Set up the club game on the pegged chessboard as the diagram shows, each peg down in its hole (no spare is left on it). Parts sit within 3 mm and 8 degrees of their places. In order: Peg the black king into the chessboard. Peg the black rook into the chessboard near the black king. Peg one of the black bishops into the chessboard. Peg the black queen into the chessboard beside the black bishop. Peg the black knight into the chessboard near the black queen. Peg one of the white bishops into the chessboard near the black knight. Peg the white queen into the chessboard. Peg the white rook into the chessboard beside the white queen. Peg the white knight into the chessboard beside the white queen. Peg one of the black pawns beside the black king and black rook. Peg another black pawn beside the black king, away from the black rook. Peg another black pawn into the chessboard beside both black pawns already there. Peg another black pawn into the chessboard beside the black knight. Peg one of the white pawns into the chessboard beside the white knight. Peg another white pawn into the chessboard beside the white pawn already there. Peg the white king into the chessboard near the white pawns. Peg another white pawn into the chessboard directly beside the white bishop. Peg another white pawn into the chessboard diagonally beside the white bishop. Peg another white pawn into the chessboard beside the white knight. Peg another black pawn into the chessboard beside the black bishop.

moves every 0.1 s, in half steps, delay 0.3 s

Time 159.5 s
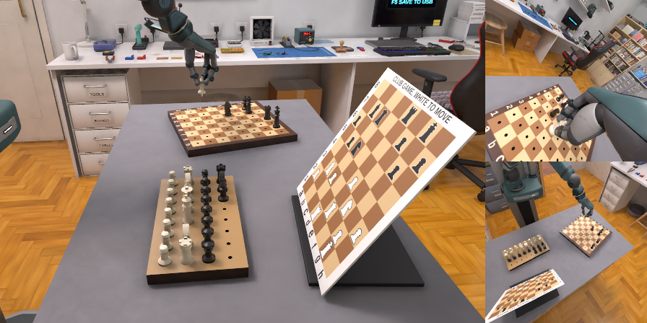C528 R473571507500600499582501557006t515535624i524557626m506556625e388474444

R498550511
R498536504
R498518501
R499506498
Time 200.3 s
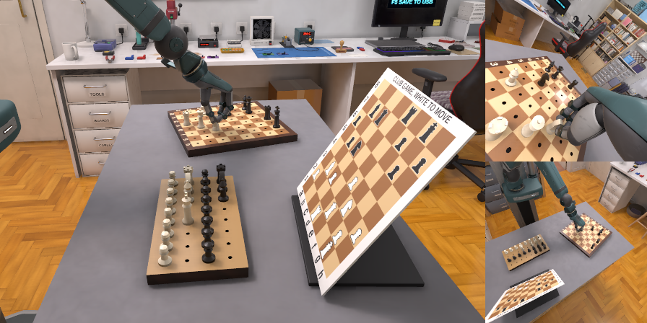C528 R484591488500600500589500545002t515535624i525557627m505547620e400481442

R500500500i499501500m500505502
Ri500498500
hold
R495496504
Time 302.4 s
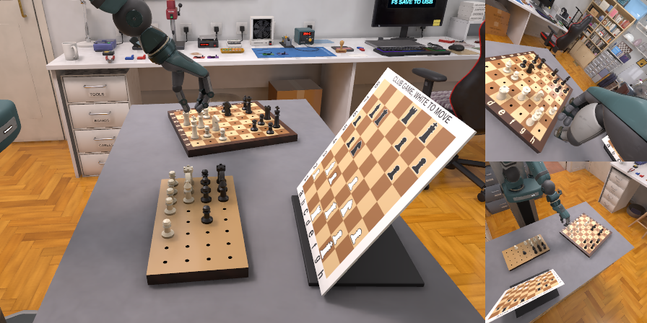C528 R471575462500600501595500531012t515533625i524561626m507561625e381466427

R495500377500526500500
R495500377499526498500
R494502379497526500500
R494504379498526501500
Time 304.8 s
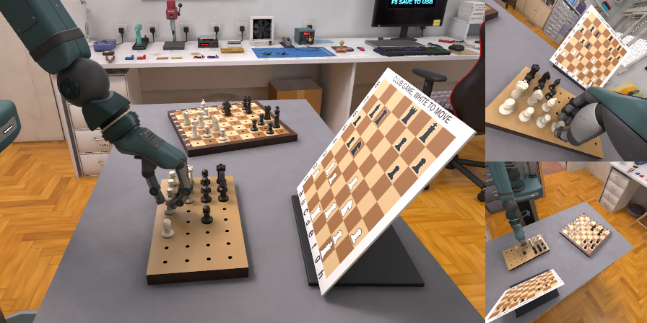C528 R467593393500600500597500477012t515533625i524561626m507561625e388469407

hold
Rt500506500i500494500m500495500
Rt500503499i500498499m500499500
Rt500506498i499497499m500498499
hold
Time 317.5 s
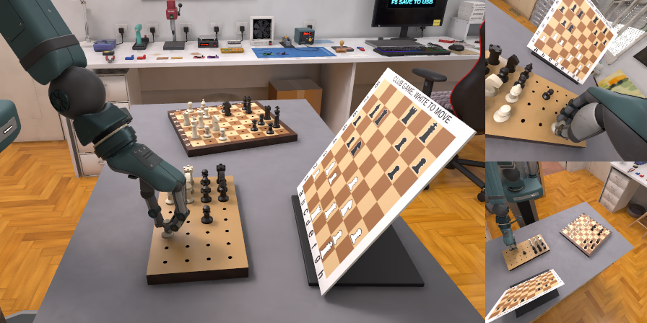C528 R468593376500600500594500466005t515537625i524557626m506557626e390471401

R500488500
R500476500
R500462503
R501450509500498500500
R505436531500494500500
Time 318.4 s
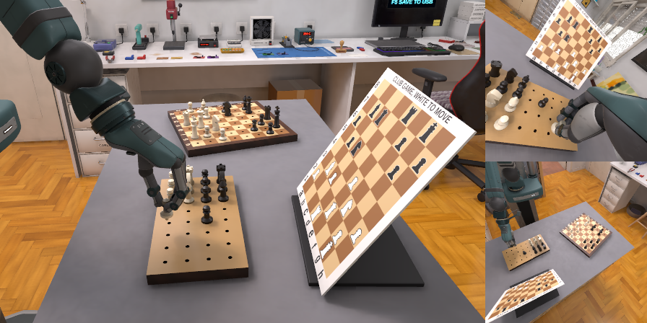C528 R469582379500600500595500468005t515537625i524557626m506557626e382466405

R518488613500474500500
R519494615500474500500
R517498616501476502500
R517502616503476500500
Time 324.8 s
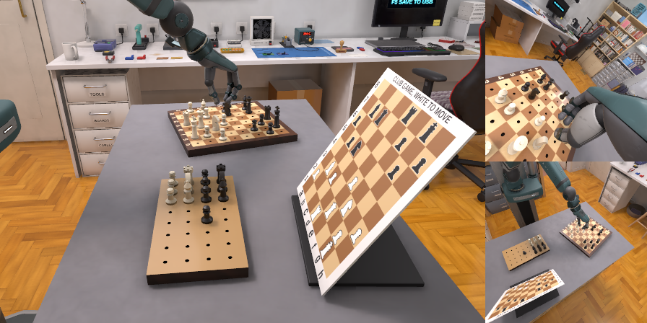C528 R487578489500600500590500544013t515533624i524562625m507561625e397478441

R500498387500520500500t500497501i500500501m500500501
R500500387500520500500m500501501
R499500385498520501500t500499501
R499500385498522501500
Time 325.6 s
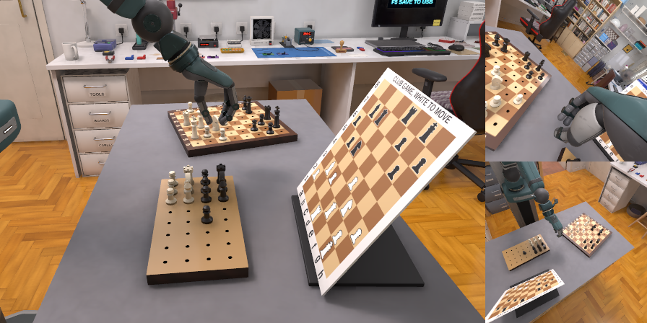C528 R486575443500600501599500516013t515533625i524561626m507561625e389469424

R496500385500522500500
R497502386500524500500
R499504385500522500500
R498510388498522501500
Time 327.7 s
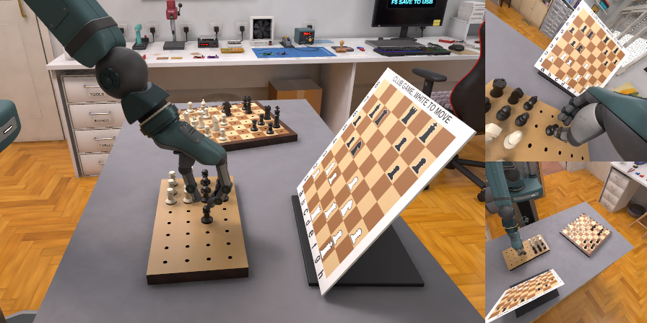C528 R484588386500600500597500476013t515533625i524561626m507561625e395473405

hold
hold
Rt500506500i500494500m500495500
hold
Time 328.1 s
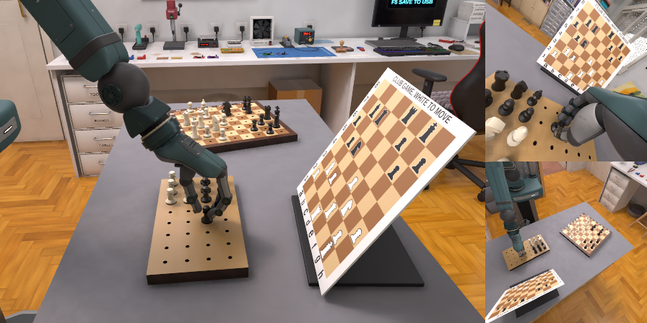C528 R484593386500600500597500476013t515533625i524561626m507561625e398475404

Rt500506500i500493500m500495500
Rt500502499i500497499m500499499
Rt500506498i499496498m500498499
hold
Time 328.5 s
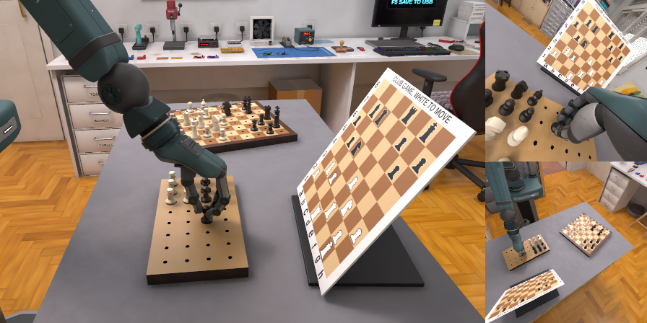C528 R484593386500600500597500476007t515536625i524557627m507557626e398475404

Rt501506498
hold
hold
R500488500
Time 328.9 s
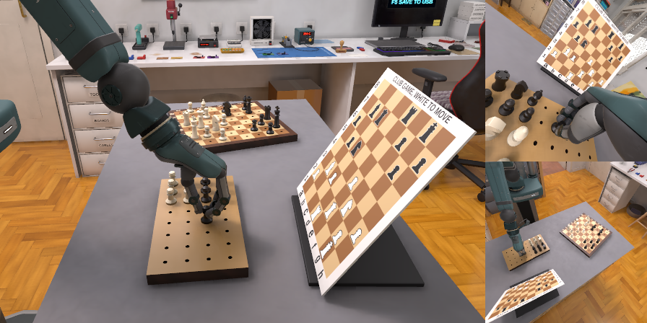C528 R484593386500600500597500476006t515536625i524557626m507557626e398475404

R500476500
R500462503
R500450510500498500500
R503436532500494500500
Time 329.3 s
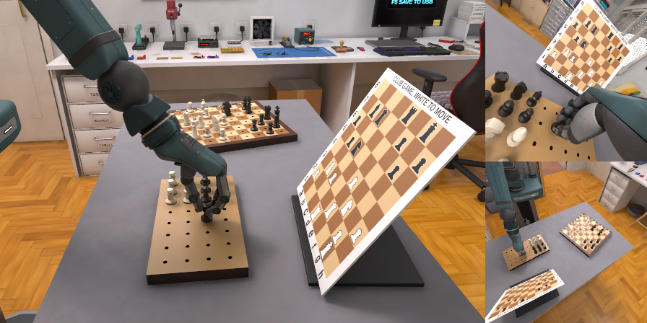C528 R484593386500600500597500476005t515536624i524557626m507557626e397475404

R505430558500488500500
R505442583500482500500
R505460600500480500500
R506476611501478502500
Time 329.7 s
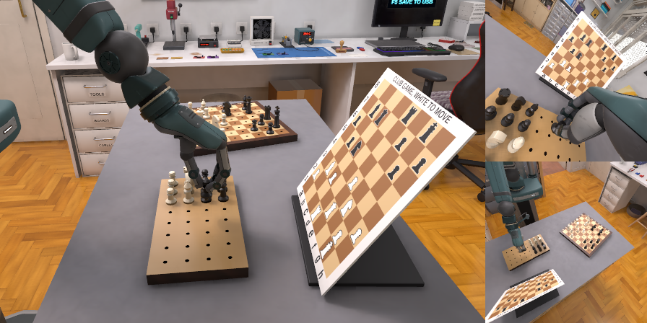C528 R484580391500600500598500479005t515536624i524557626m507557626e391471407

R507488616501476502500
R508494617500476500500
R505498617500476500500
R505500617502478499500
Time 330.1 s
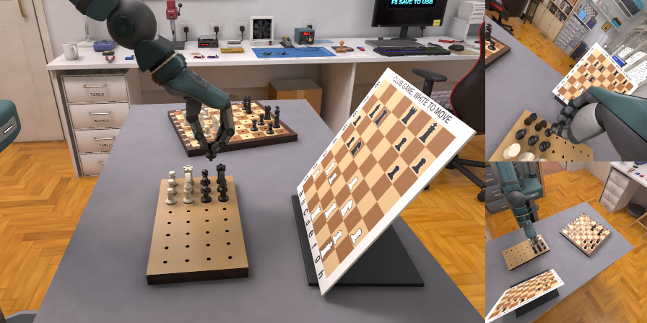C528 R485573409500600500600500492005t515536624i524557626m507557626e386467413

R507500619502478499500
R507500619501478502500
R504500618501478502500
R504500618502478499500
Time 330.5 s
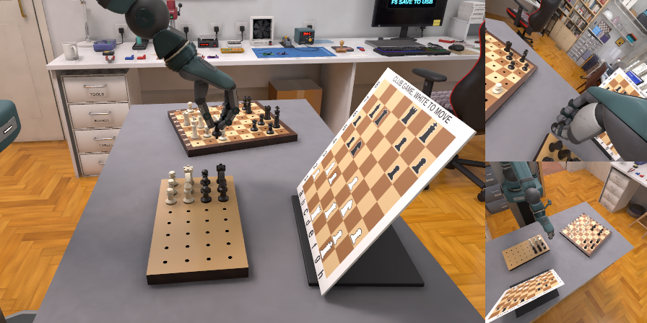C528 R487572435500600500599500511005t515536624i524557626m507557626e387468420

R505500617502480499500
R505502617502480499500t502505499i499496499m499497499
R505500617500480500500
R504500615500480500500
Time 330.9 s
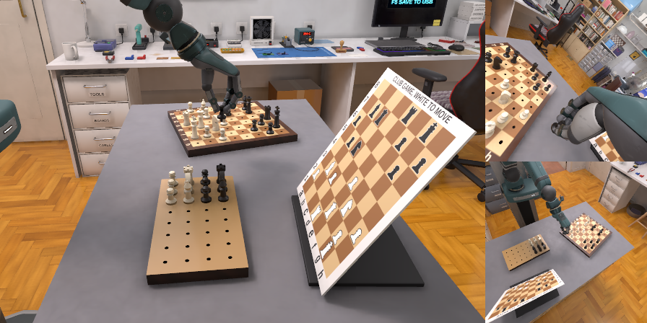C528 R488572459500600500596500527005t515536624i524557626m507557626e390470427

R504500615502482499500
R503500616502484499500
R504500615502484499500
R504502615500484500500
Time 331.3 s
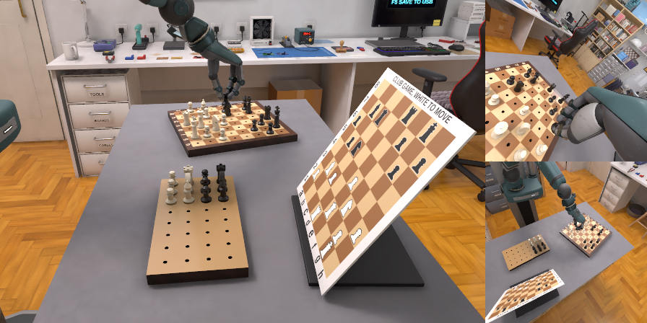C528 R490572483500600499591501541005t516536625i524557626m506556625e395475436

R504504615500484500500
R503508614502484499500
R504516611502486499500
R503532604502488499500
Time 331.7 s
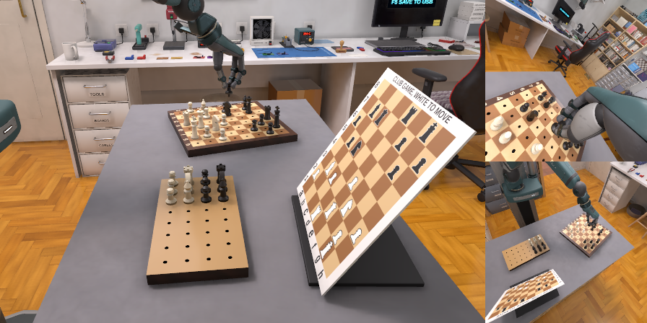C528 R491572508499600500585501552005t516536625i524557626m506556625e399482446

R502548592502490499500
R501558563502492499500
R502558533
R501546512t500505499
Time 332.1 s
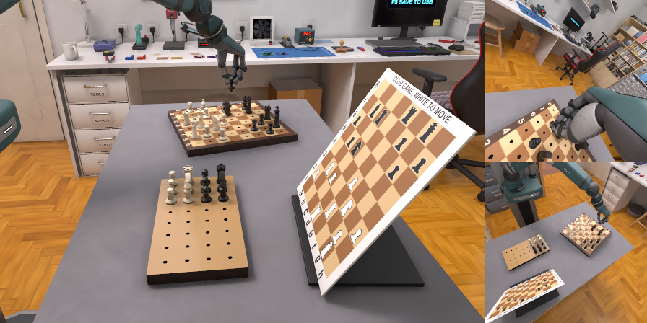C528 R493577530500600500580501560005t516536625i524557626m506556625e404495458

R500534503
R497518500
R499506498
hold
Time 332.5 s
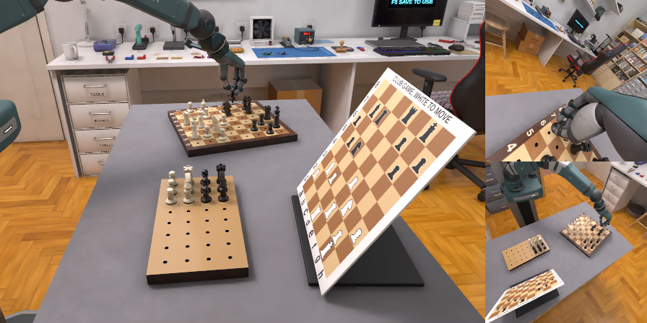C528 R493588537500600500578500562005t516536625i524556626m506556625e408505464

hold
R499500498
R498502497
R498504497
R499508498
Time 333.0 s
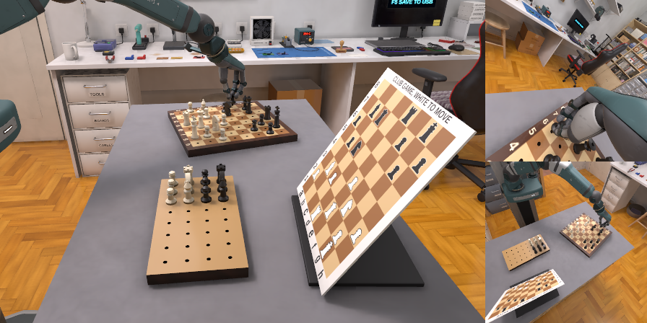C528 R493590537500600500578500562005t515536625i524556626m506556625e408506464

R500510500
R500510500
R500506500
hold
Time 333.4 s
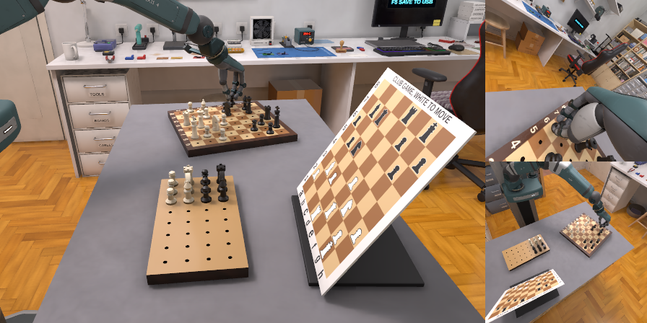C528 R492591536500600500578500562005t515536625i524556626m506556625e408506464

R500504500
hold
Rt500507498
R500508500t500511496i499494498m500496498
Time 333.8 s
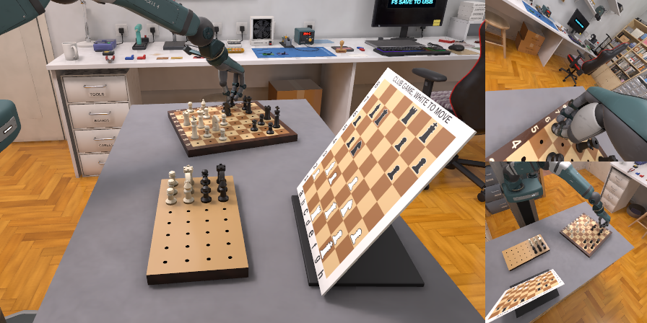C528 R492592537500600500578500562005t515536625i524556626m506556625e408506464

R499512498t500512496
R499514498t501511496i498493497
R499512498
hold
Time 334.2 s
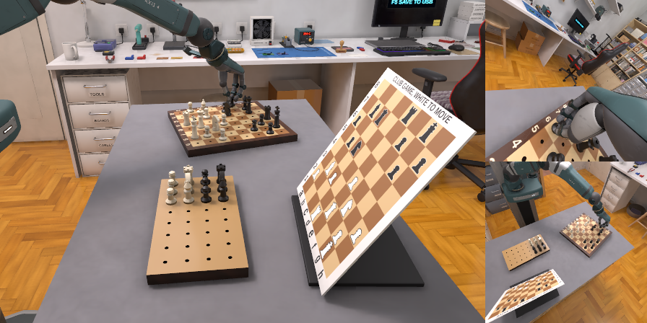C528 R492593536500600500578500562003t515537624i524556626m506556625e408507464

R500508500
hold
Ri499495499m500496498
hold
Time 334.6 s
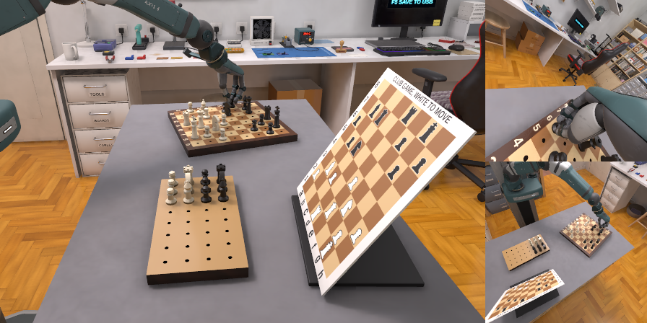C528 R492594536500600501578499562003t515537624i524555625m506556625e408507464

R500504500
R500502500t501508498i499496499m500497499
Rt500503499i500499499m500499499
Rt500499500i500501500m500501500
Rt500497500i500503500m500503500
Rt500495500i500505500m500505500
Rt500495499i500508499m500506500
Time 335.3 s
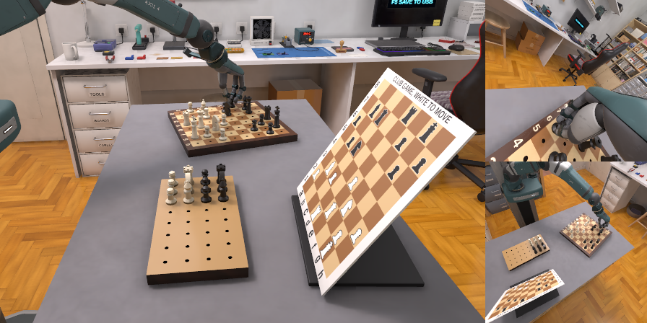C528 R492594536500600500578500562005t514536624i524555626m506556625e408507464

Rt501497500m500505501
Rt501499500i500503500m500502501
R500498497i500500501
R502494499t500501500
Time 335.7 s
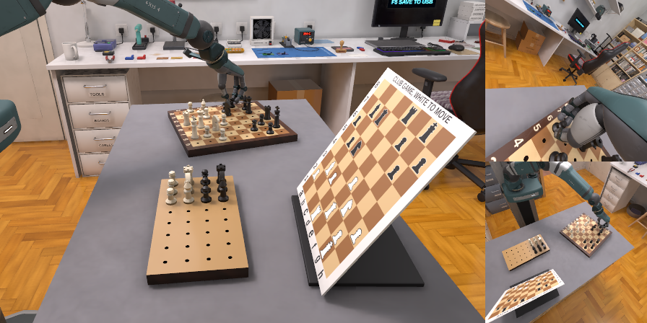C528 R492594536500600500578500562014t514532624i524560625m506561625e408507465

R500488500i500499500
R500476500
R500462500
R500438500
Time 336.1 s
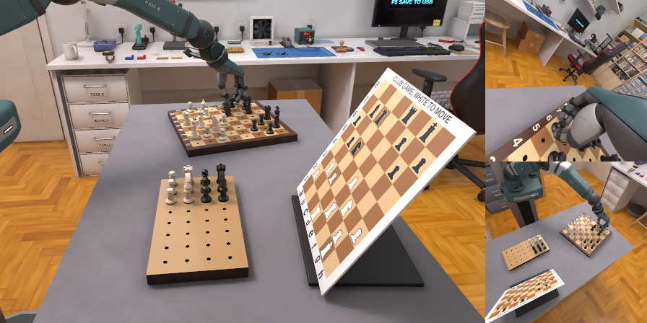C528 R492593536500600500578500562017t515531624i524563626m506563626e408507464

R498420497t500494500i500506500m500506500
R482412486t500483500i500517500m500516500
R466418470
R444442454
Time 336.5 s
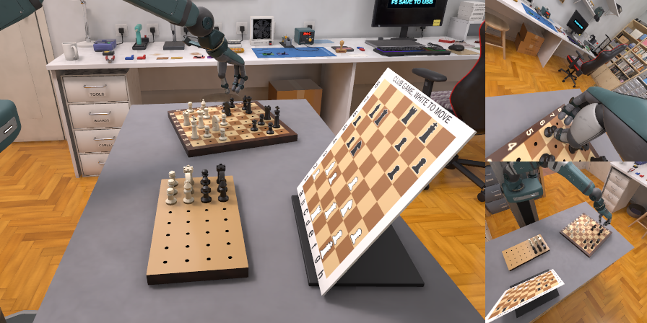C528 R492583536500600500578500562017t515531624i524563626m506563626e407503463

R429470440
R420490434
R418498431
R418500431
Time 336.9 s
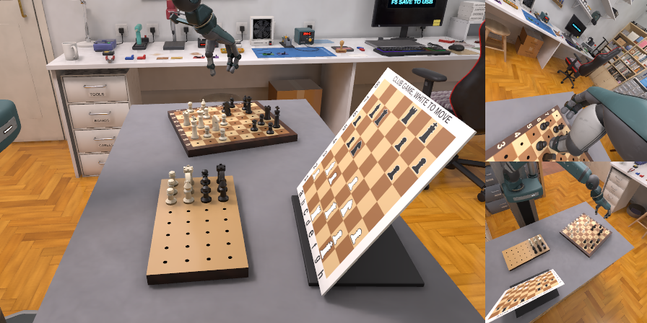C528 R486569531500600501578499562048t515516624i524579626m506578626e399489457

R419500433
R424502436
R432502443
R450502457
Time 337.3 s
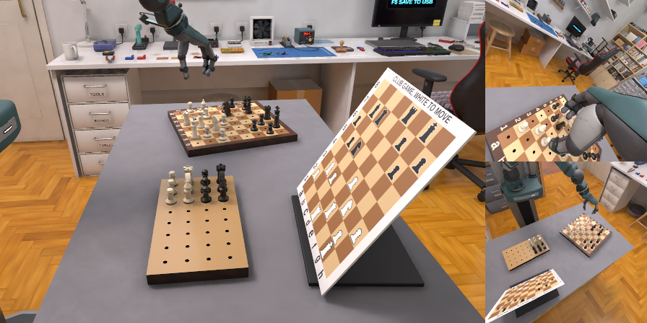C528 R466568515501600501578499562050t515514624i524579626m506579626e387474447

R467500472
R484502485
hold
R500500500
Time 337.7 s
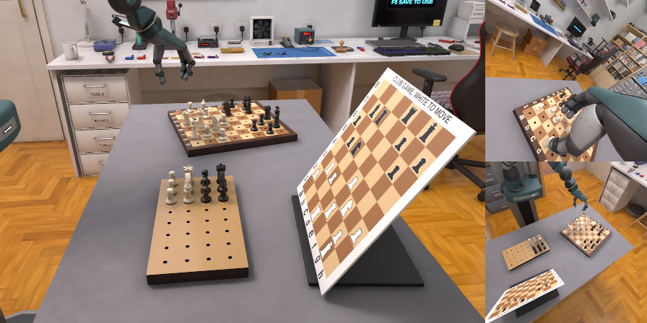C528 R453568504501600500578499562050t515514624i524579626m506579626e376466438

hold
hold
hold
hold
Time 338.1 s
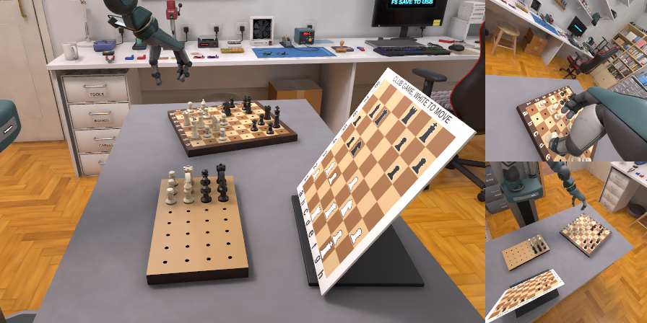C528 R452568503500600500578500562050t515514624i524579626m506579626e375465437

hold
hold
hold
hold
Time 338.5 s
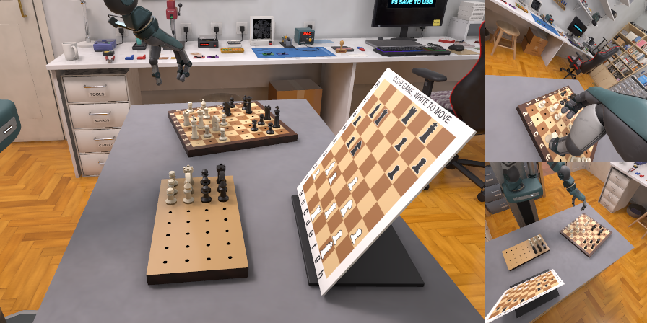C528 R452568503500600500578500562050t515514624i524579626m506579626e375465437

hold
hold
hold
hold
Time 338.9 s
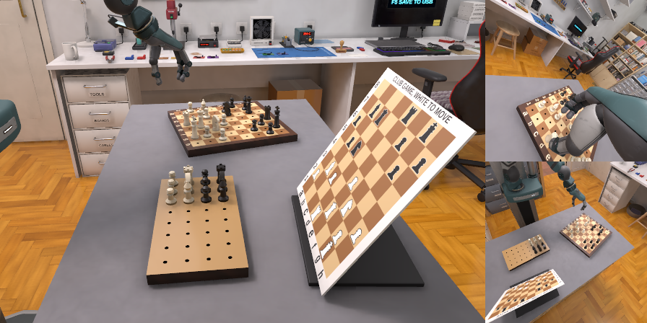C528 R452568503500600500578500562050t515514624i524579626m506579626e375465437

done
